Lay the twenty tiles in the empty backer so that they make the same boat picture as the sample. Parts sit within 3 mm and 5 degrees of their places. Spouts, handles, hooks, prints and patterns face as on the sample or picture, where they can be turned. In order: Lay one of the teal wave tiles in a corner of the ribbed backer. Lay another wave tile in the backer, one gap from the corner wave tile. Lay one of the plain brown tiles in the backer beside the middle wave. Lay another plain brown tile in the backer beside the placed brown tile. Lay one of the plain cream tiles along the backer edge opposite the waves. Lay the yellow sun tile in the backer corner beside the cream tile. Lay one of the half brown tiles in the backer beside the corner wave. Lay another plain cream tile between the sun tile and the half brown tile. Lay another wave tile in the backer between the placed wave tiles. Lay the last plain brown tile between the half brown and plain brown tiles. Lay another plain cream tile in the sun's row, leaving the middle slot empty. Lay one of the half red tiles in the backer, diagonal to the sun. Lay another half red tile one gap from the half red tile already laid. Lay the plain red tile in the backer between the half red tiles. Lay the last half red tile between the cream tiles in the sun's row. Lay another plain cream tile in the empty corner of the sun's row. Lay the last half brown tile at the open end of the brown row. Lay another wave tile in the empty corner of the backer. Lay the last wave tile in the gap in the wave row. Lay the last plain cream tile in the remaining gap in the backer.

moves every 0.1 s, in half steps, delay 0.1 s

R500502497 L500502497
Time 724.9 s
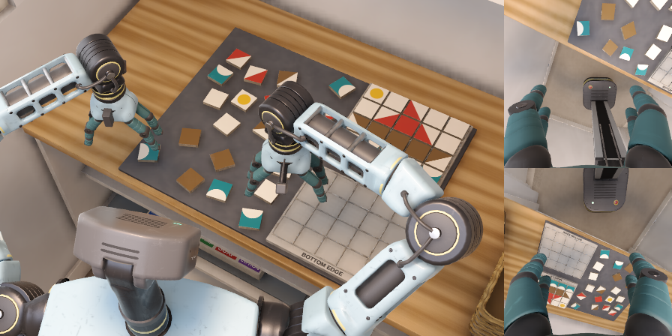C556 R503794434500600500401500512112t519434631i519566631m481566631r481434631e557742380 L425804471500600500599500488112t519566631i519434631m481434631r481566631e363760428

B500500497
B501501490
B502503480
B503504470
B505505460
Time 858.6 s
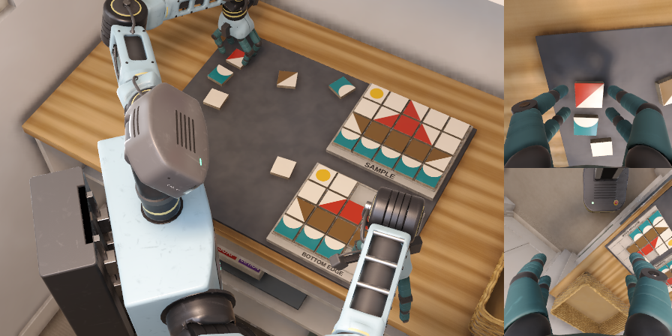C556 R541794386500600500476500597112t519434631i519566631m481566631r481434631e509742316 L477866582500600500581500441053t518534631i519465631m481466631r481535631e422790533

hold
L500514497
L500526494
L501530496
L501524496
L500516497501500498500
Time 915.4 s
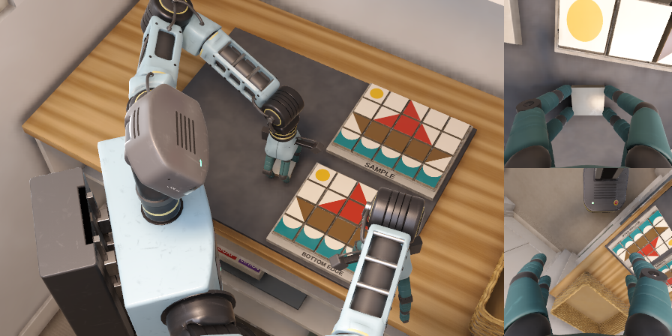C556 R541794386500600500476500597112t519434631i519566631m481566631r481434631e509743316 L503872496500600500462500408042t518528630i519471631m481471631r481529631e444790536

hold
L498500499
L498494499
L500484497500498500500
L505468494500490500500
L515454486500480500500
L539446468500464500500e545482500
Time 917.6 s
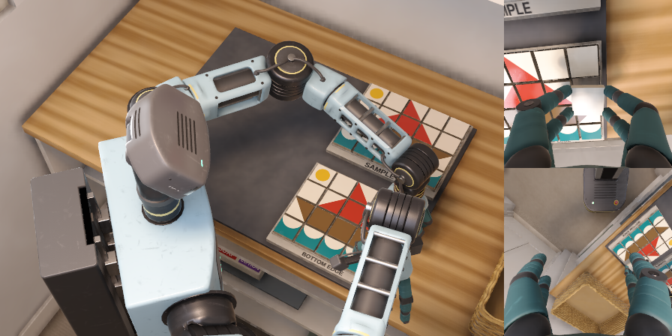C556 R541794385500600500476500597112t519434631i519566631m481566631r481434631e509742316 L564860449499600500581501442041t518528630i519471631m481472631r481529631e505789496

L503524500
L500518503
hold
hold
L497502500
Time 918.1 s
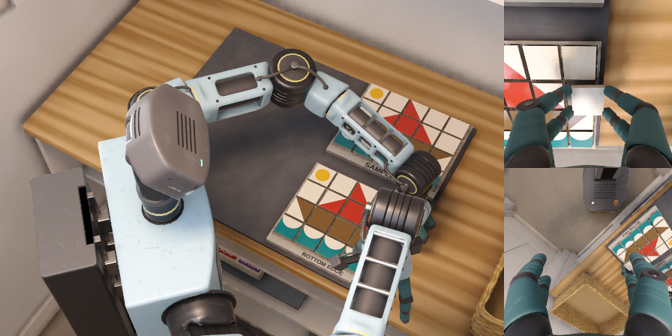C556 R541794385500600500476500597112t519434631i519566631m481566631r481434631e509742316 L566864448500600500585500448041t518528630i519471631m481472631r481529631e506791493

L497502500
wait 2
L498508499
L498516499500502500500
L498518499
L497514500
L499510502
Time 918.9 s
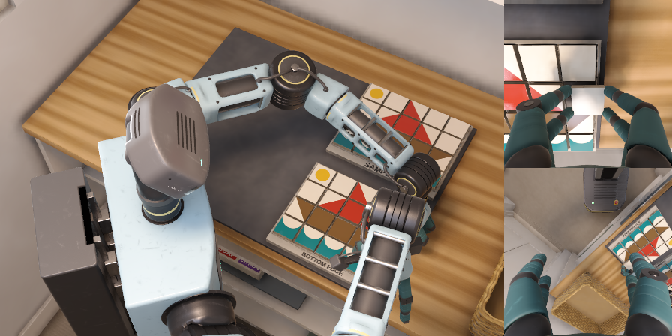C556 R541794385500600500476500597112t519434631i519566631m481566631r481434631e509742316 L566866448500600500585500447041t518528630i519471631m481472631r481529631e507792493

L499506502t500491498i500515496m500515496r500486497
L499504502t500497499i500505499m500505499r500495499
Lt500501500i500499500m500499500r500501500
L497502500t500503500i500497500m500497500r500503500
hold
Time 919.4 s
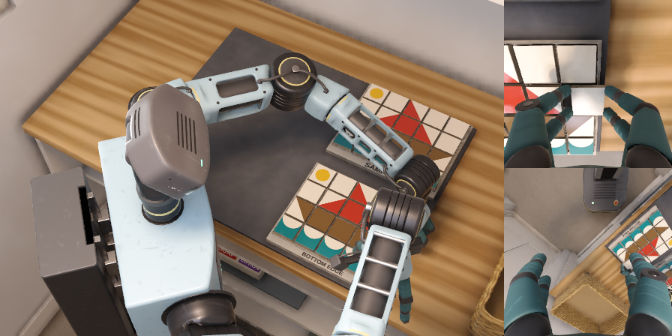C556 R541794385500600500476500597112t519434631i519566631m481566631r481434631e509742316 L566867448500600500585500447044t518530630i519470631m481470631r481530631e507793493

hold
L499500502502500501500m500499500
L500500500503500505500m500499500
L500498500506500511500t500501500
L498498499510500516500i500499500m500499500
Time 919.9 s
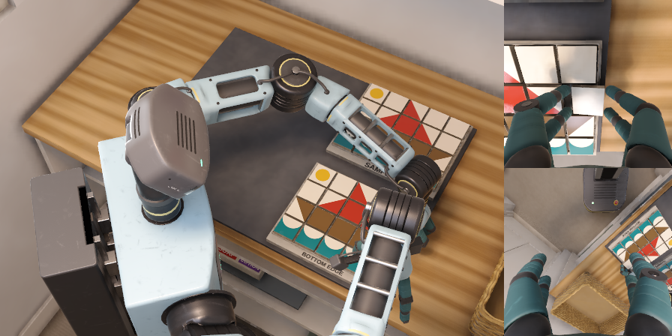C556 R541794385500600500476500597112t519434631i519566631m481566631r481434631e509742316 L566867448498600501585502447048t518532630i519468631m481468631r481532631e507793492

L497496500511500518500
L492498503509500514500
L486500507506500508500
L484500510
L485500508
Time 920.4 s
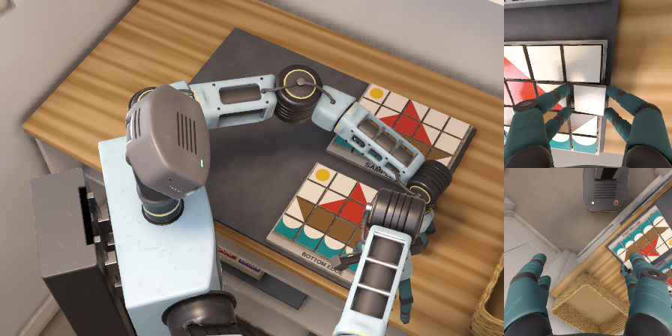C556 R541794385500600500476500597112t519434631i519566631m481566631r481434631e509742316 L565867449488599507584513447049t518533630i519467631m481468631r481533631e509793485

L489500506
Lt500506500i500494500m500493500r500507500
L496494502498500496500t500510500i500490500m500489500r500511500
L496484502495500493500
L495462503494500492500e493470529
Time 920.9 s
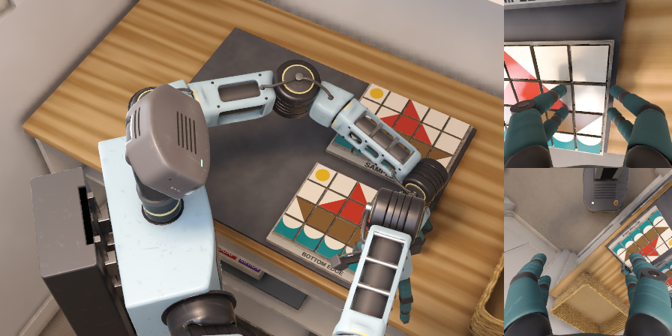C556 R541794385500600500476500597112t519434631i519566631m481566631r481434631e509742316 L563866450489599507584514447059t518538630i519463631m481463631r481537631e508793488

L492442506495500490500
L480420520494500489500m500499500
L463408537494500489500
L439406564492500491500
L418414585494500492500
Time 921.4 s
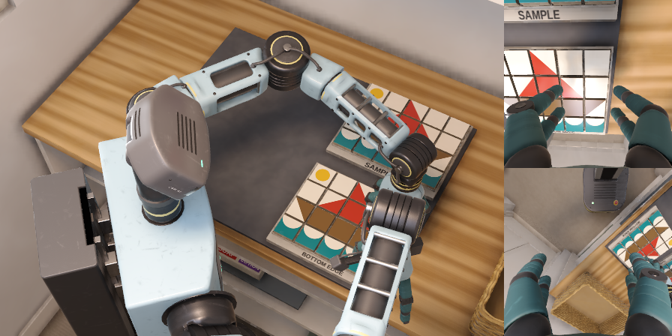C556 R541794385500600500476500597112t519434631i519566631m481566631r481434631e509743316 L559851454497600503585504447069t518542630i519458631m481457631r481543631e504784499

L402432603
L393448611
L390464614
L387476617
L386486618
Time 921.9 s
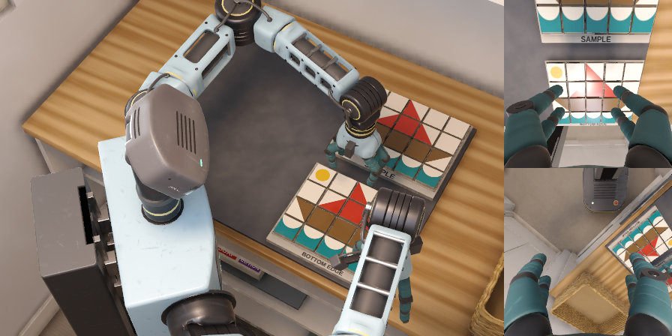C556 R541794385500600500476500597112t519434631i519566631m481566631r481434631e509743316 L539838476501600500585499447069t518542630i519457631m481457631r481543631e482778523

L387492617
L394498609
L404502597
L420504579
L438506562
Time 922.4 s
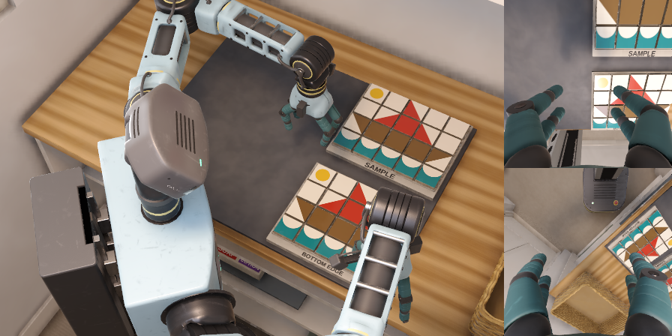C556 R541794386500600500476500597112t519434631i519566631m481566631r481434631e509743316 L517837499501600500585499447069t518542630i519457631m481457631r481543631e451782536

L455506546
L468506533
L479504521
L487502512
L492502506
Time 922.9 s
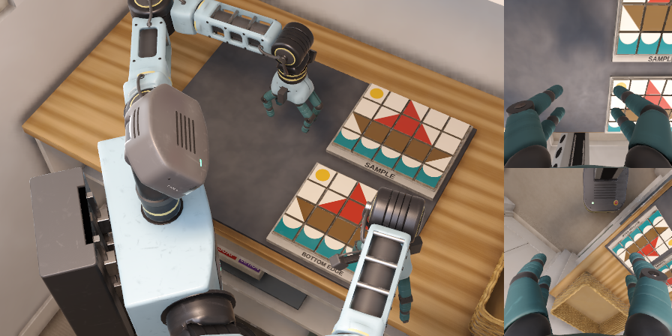C556 R541794386500600500476500597112t519434631i519566631m481566631r481434631e509743316 L509837507500600500585500447069t518542630i519457631m481457631r481543631e438786536

L496502502
hold
hold
hold
hold
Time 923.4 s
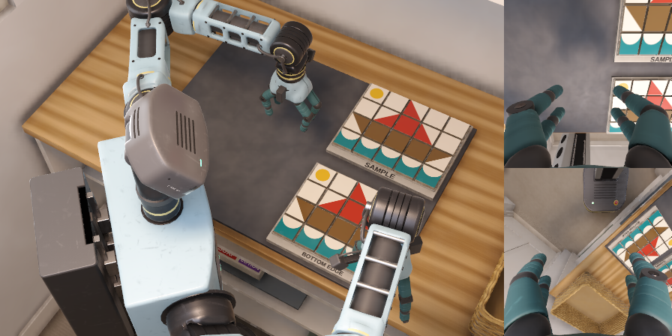C556 R541794386500600500476500597112t519434631i519566631m481566631r481434631e509742316 L508837508500600500585500447069t518542630i519457631m481457631r481543631e437786536

hold
hold
hold
hold
hold
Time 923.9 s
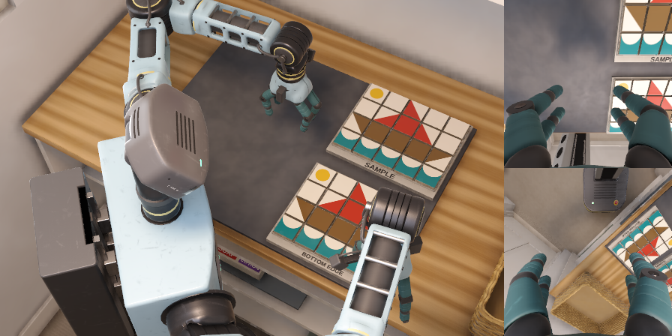C556 R541794386500600500476500597112t519434631i519566631m481566631r481434631e509742316 L508837508500600500585500447069t518542630i519457631m481457631r481543631e437786536

done
